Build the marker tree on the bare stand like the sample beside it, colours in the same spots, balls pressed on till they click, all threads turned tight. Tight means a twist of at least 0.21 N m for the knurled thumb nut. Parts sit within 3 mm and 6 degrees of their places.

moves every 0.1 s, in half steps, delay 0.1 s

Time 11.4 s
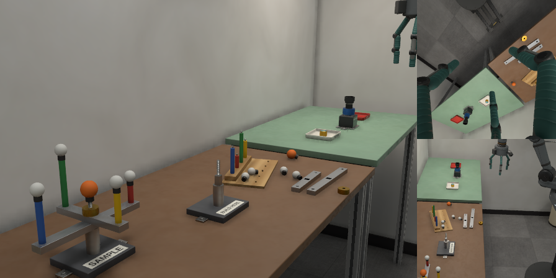C514 R650524580500600501445501416128e677442528

hold
B503500502
B512500506
B524500512
B537500519
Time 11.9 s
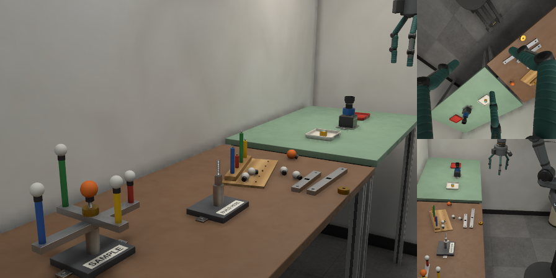C514 R647523581500600501446501416128e675442528

B547499524
B554498528
B560497531
B564495533
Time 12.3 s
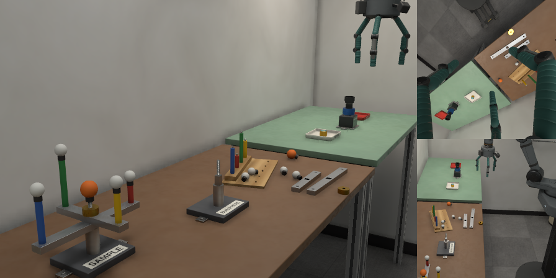C514 R620523587500600501453501412128e654442535

B564493533
B562492533
B558491531
B552490528
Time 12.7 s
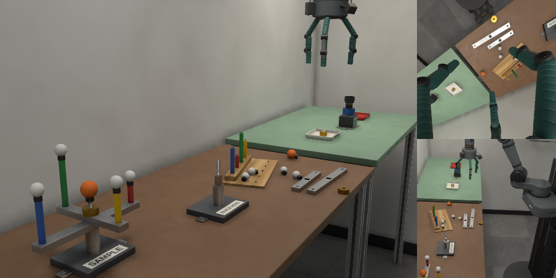C514 R581524594500600501463501407128e617442547

B543491523
B533493518
B522495512
hold
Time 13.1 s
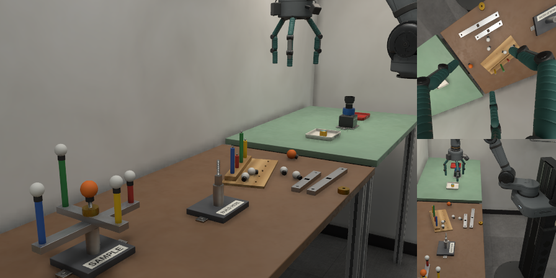C514 R563524596501600501468501405128e603442551

hold
hold
hold
hold
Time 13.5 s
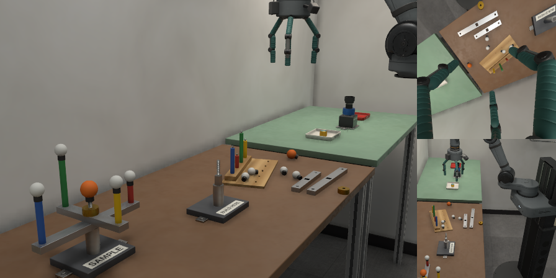C514 R563523596500600501468501405128e601442552

hold
hold
hold
hold
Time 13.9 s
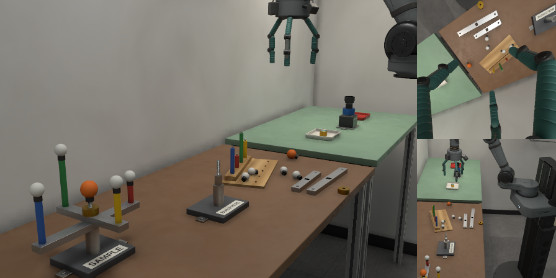C514 R562524596500600501468501405128e601442552

hold
R512504492500488500460
R526510481500476500460
R537538475500466500460
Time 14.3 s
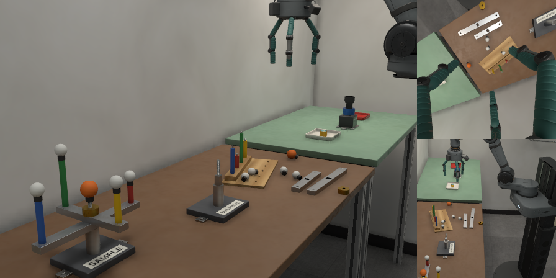C514 R564524595500600501474501403126e602442551

R539568475500460500460
R537584475500458500460
R535588476499456499460
R535588476499456499460
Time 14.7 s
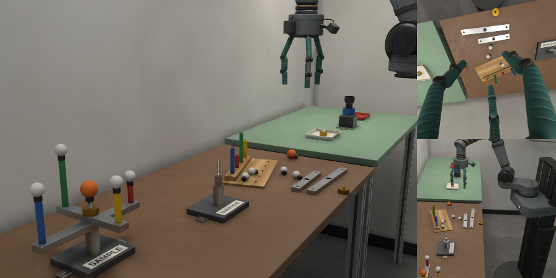C514 R572539590500600501504501400094e606439549

R535590476500456500462
R534592477500454500500
R532590479500454500500
R533588480500456500500
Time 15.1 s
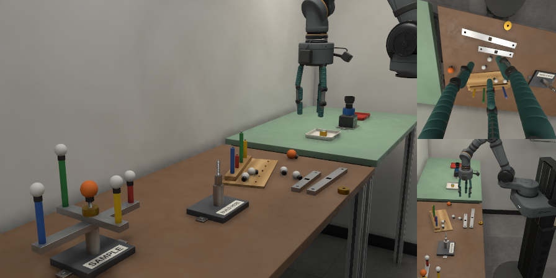C514 R579560584501600500538500408058e605441553

R533586480500456500500
R532584479500458500500
R531582480500460500500
R525570483501464501500
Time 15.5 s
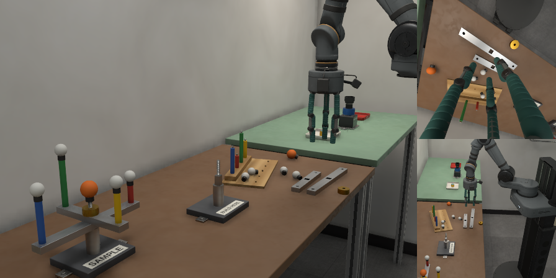C514 R586579579501600500566499425052e599448563

R520556487500470503500
R515542492500480500500
R507530496500490500500
R501520499
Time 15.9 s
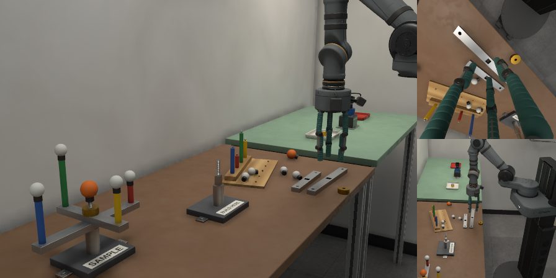C514 R590591577500600500579500439052e594457573

R500510500500498500500
R499504501
hold
R500500500
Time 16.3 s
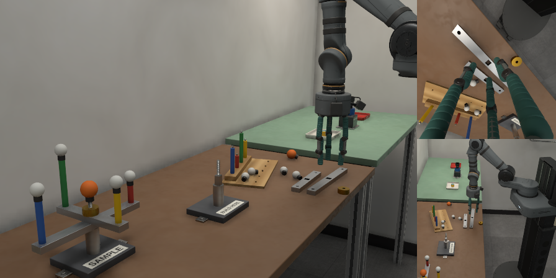C514 R590593577500600500580500440052e592460574

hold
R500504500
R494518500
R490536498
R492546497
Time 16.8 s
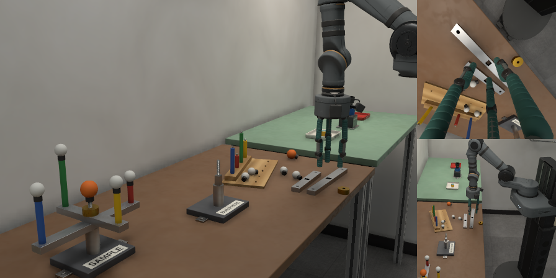C514 R589595577500600500580500440052e591462575

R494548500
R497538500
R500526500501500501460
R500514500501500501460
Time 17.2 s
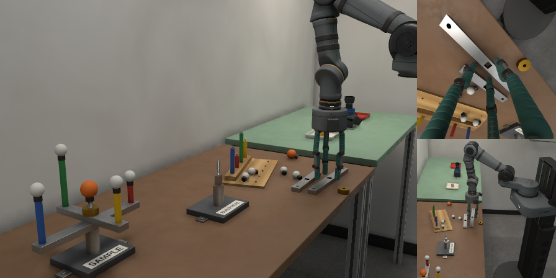C514 R588605576500600499580500440052e586471579

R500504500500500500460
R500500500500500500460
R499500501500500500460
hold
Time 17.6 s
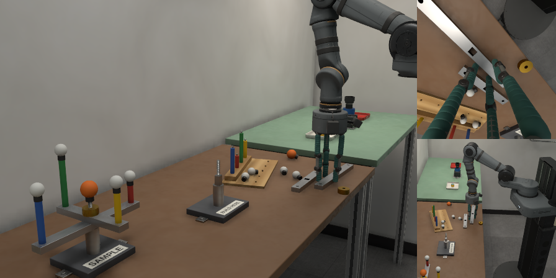C514 R588606576500600500580500440039e585473580

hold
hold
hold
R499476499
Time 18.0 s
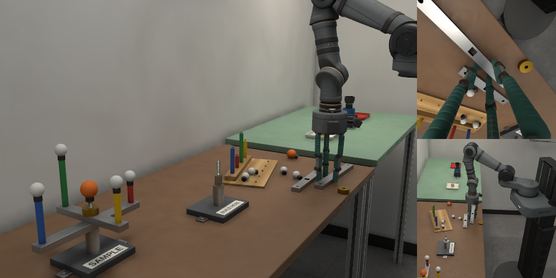C514 R588606577500600500580500440039e585473580

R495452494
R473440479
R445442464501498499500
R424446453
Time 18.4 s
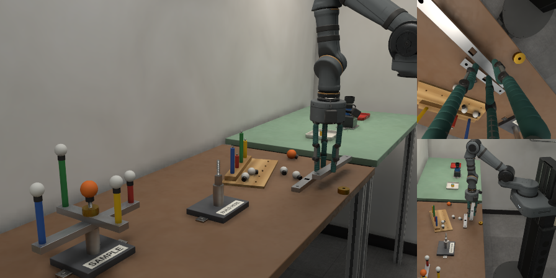C514 R584596574500600500580500440038e586465575

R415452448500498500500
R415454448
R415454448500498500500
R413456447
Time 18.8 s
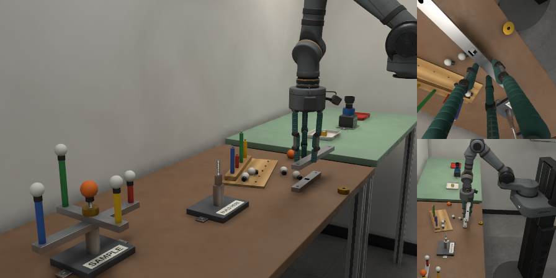C514 R566586563500600500581499441038e580455556

R412456445501498501500
R413456447
R413458447500498500500
R413460447
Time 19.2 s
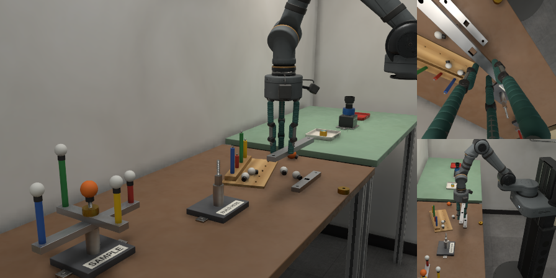C514 R545575549501600500582499442038e574451538

R409460445500498503500
R412462445500496503500
R412464445
R410470447
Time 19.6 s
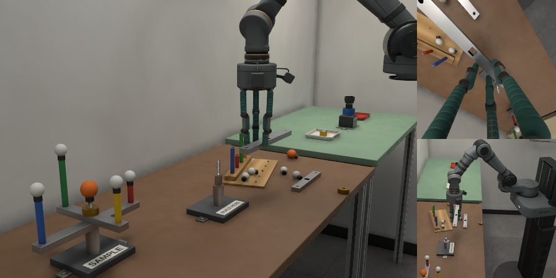C514 R527567539500600500583500444038e570452530

R413476447
R422486450501498501500
R437496460
R456508475
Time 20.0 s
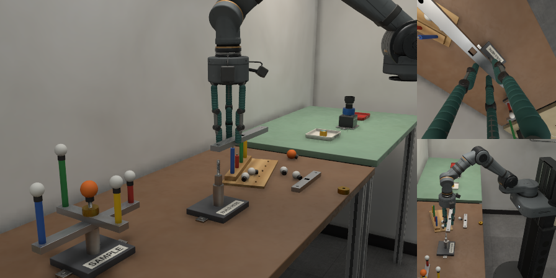C514 R510563527501600500583499444038e561459521

R474516486
R490518495
R499512499
R501506501
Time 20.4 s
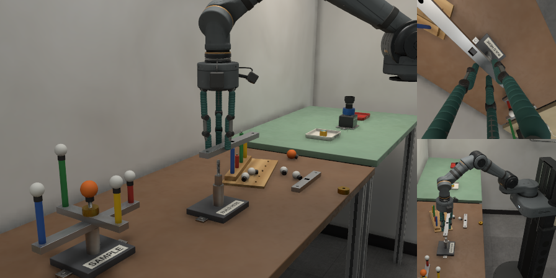C514 R505567525500600500583500444038e556464519

R501504501
hold
hold
hold
R485502481503498500500
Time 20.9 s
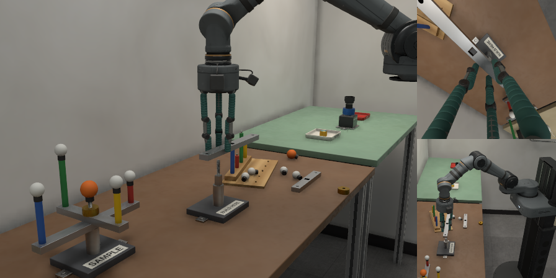C514 R505568525500600500583500444038e556464519

R471508462504498502500
R460516447506498503500
R460524447505498506500
R473538465
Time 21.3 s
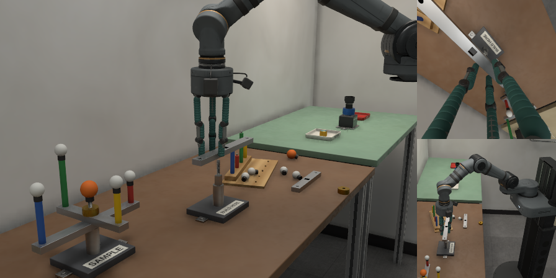C514 R499570518499600502584502445038e552468514

R488548487501500504500
R495554494
R497550497
R500520503
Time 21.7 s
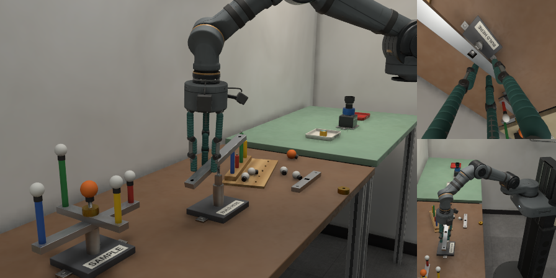C514 R495580513496600504584506446039e548475510

hold
hold
hold
R500498500494500503500
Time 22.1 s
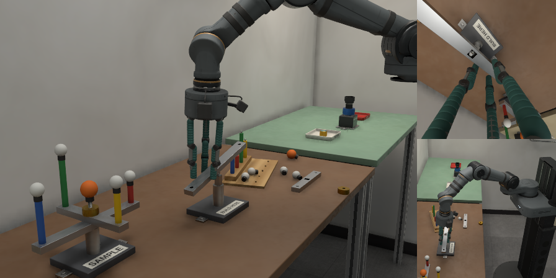C514 R496581513495600503584506446038e548475510

R503496500488500505500
R504494502484500506500
R504494502483500508500
R501494501481500509500
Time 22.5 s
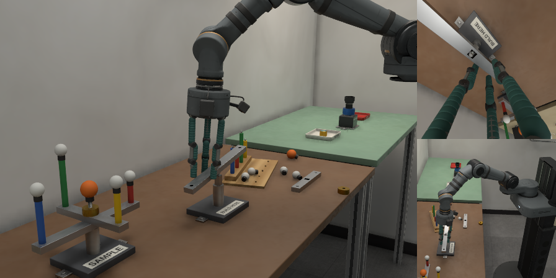C514 R496581513491599494584504445038e551472516

R504494502483500508500
R503494503486500505500
R501496501490500504500
hold
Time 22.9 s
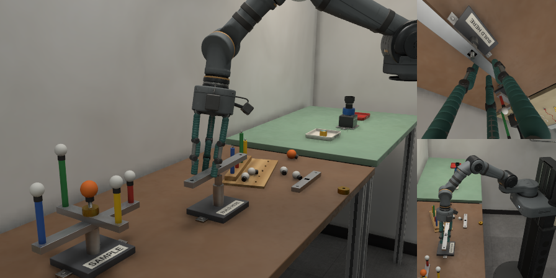C514 R496580513486597483583503445038e552471521

R501498499
hold
hold
hold
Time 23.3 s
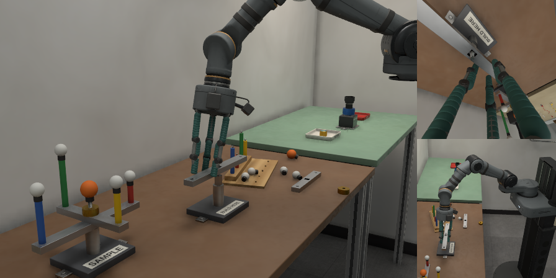C514 R496580513485597481583502445038e553470522

hold
R501502501
R503504500500500497500
R503506500
R500508500
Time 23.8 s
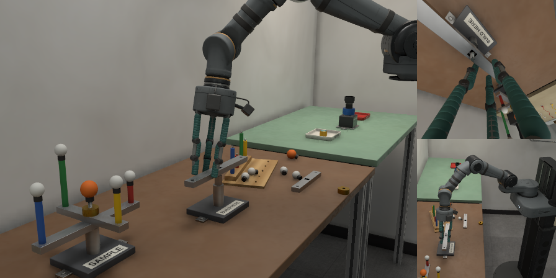C514 R496581513486597481583501445038e552471522

R500510500
R500508500
R500508500
R501508501
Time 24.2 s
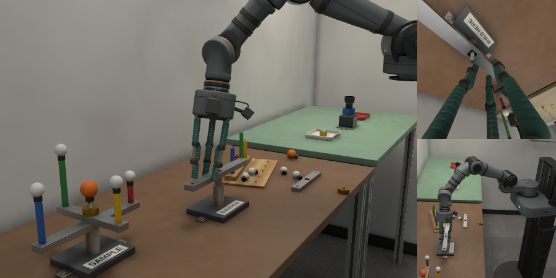C514 R496583513486597481583501445038e552473522

R501508501
R501508501
R501508501
R501510501
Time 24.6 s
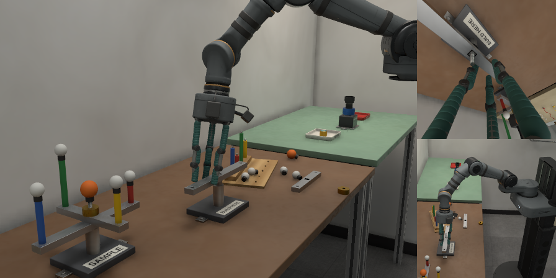C514 R496585513486597480583501445038e551474523

R501510501
R501508501
R501508501
R501508501
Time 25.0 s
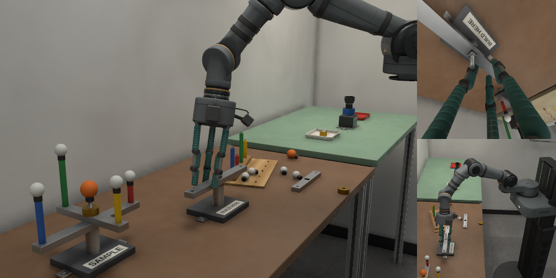C514 R496587513486597481583501445038e550475523

hold
hold
hold
R503500500500500500515
R503498500
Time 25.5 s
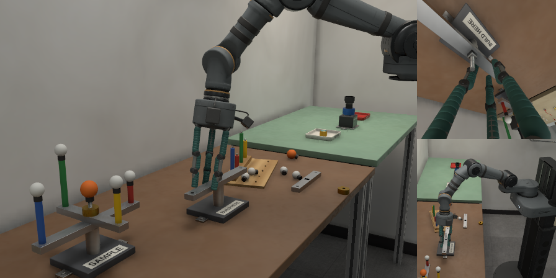C514 R496588513486597481583501445038e550476523

R500498500
hold
hold
hold
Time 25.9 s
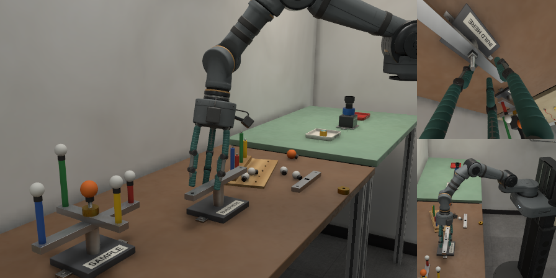C514 R496588513486597481583501445054e550476523

hold
hold
R501482499
R501462499
R500450500
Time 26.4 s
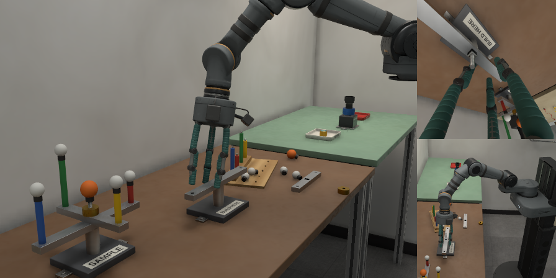C514 R496586513486597481583501445054e550475523

R501448501
R500438500
R501426501500504500500
R515436511499518496500
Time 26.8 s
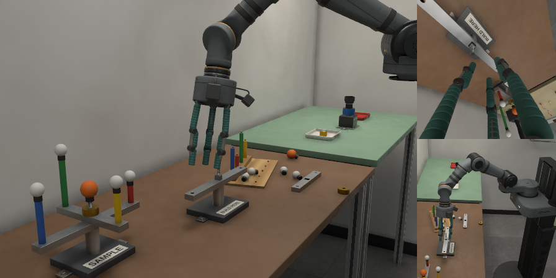C514 R496573513485597481583502445054e555468522

R532456523496536490500
R548482537495556486500
R562500549495570483500
R570512555495576483500
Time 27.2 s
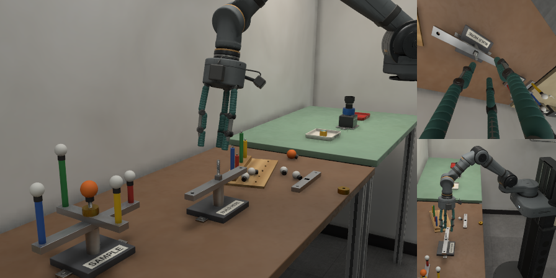C514 R505565520486598483560495420054e561459524

R570518555495576483500
R571524554496576484500
R570526553496576484500
R570526553498576483500
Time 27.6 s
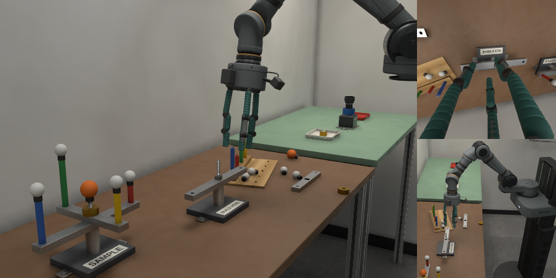C514 R520569531488598486506487401054e567454529

R568528554499576484500
R567530552499576487500
R567530552499578487500
R567530552499576487500
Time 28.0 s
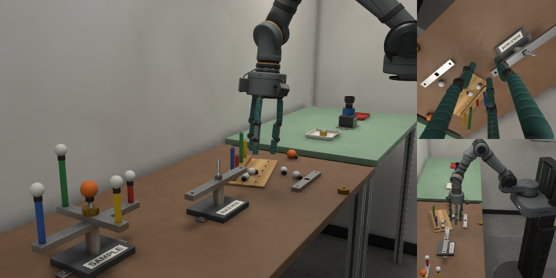C514 R535575543491599490449487415054e571453536

R567530552500576489500
R568532554502578490500
R567532552502578490500
R567532550502576490500
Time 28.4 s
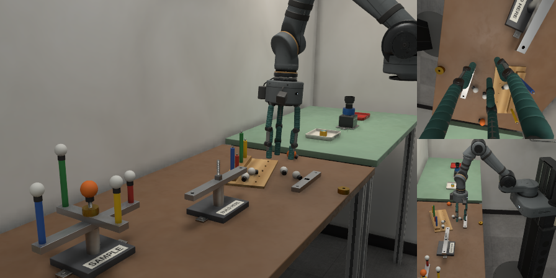C514 R550582555494600494410492458054e574454544

R566534551502576490500
R569534551503578492500
R566534551505576493500
R559534544505568493500
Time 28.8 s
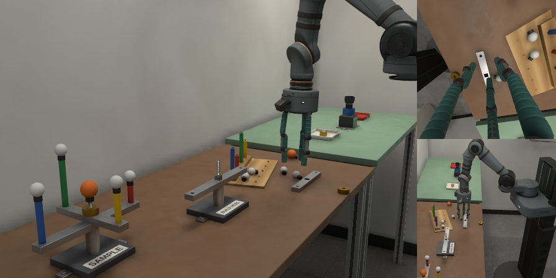C514 R566590567497600498402498522054e579459558

R551534538503560494500e515528540
R533530524503544497500e510524526
R517528509504526499500e498522518
R507522502503512497500e494518508
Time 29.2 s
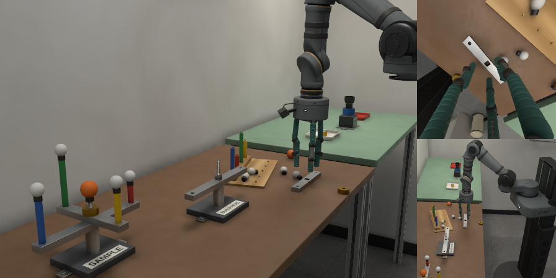C514 R573596573499600499415500552054e581464564

R504514499e494512503
Re497506500
hold
hold
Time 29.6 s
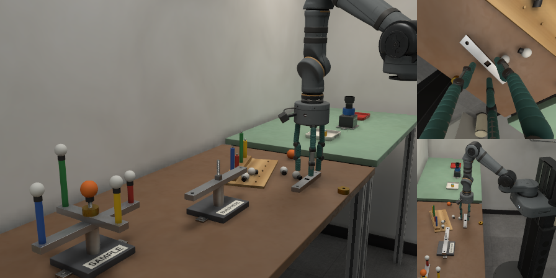C514 R574599573500600500416500555054e580467565

R501518499
R504536496
R503536497
R501526501500500500460
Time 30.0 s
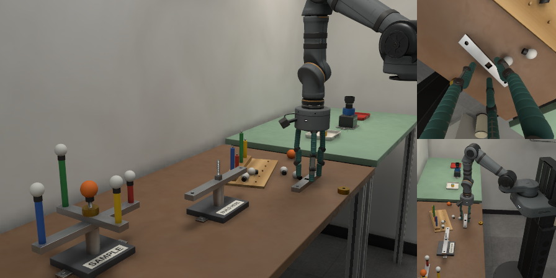C514 R575604573500600500416500555054e579470566

R501516501500500500460
R500506500501500501460
R500500500501500501460
R501500499500500500460
